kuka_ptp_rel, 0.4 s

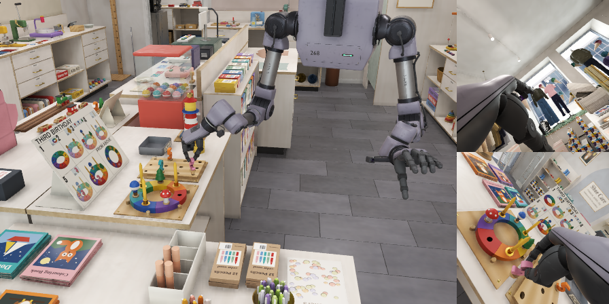R joints 0 9 102 -30 -85 54, 424 -432 124, -9 -16 -98, 55 -83 8, 1, tips 14 34 124, 21 56 126, 5 45 64, -12 42 57, -28 39 52. L joints 0 15 110 122 26 -112, 602 333 270, 84 30 -45, -42 -16 -89, 96, tips 15 12 123, 26 -105 124, 5 -106 125, -16 -106 122, -40 -102 103. Torso joints 582. Base. Camera 1654 290 779, -83 -38 -41, -42 91 -1

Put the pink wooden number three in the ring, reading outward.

R: PTP_REL {A1 15.49, A2 -3.72, A3 -19.81, A4 -6.67, A5 -6.46, A6 13.51}
R: GRIP(0.3)
